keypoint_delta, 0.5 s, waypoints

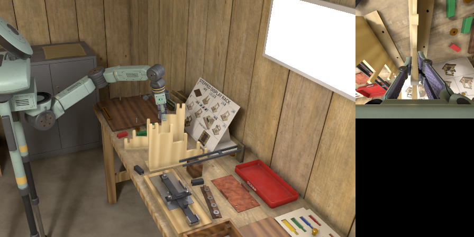R -40 863 1582, 17 98 2, -10 0 99, 12. Base. Camera 1051, 2 48 88, 100 -4 0

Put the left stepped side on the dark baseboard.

R489463506500500512502500488
